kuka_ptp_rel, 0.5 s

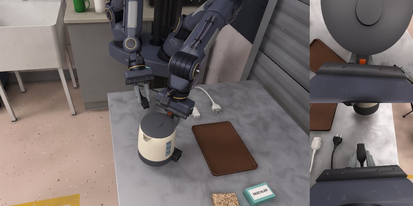R joints -64 61 -31 99 117 14 67, 481 201 55, 48 52 -71, 73 -68 0, 26. L joints 27 41 24 71 -37 61 -5, 594 363 90, 17 -2 -98, -14 -99 0, 20. Torso joints 504. Camera 1094 533 648, -69 -32 -66, -46 89 5

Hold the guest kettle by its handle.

R: GRIP(0.0)
L: PTP_REL {A1 -10.72, A2 -2.50, A3 -9.38, A4 6.28, A5 -0.87, A6 -3.03, A7 37.03}
L: GRIP(0.0)
